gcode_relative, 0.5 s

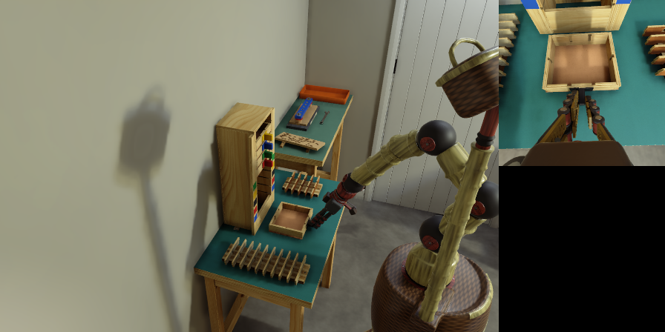R 515 -23 42, 47 15 -87, 29 -96 -1, 13. Base. Camera -131 1192 1268, 53 -64 -56, -78 -62 -3

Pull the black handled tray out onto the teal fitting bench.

G91 G1 X-1.1 Y-0.8 Z-7.4 A0.0 B0.0 C0.0 S0.0
